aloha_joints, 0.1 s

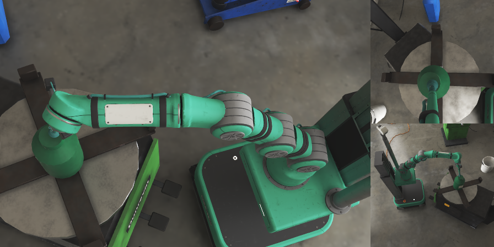R joints 15 45 -9 57 -36 87 -145, 769 -249 943, 20 -24 -95, -95 -30 -12, 40. Torso joints 378. Camera 659 246 2210, -19 -31 -93, -95 30 10
[0.265, 0.779, -0.159, 0.990, -0.631, 1.514, -2.536, 1.00, 0.378]

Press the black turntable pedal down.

[0.223, 0.632, -0.114, 1.194, -0.693, 1.346, -2.376, 1.00, 0.378]
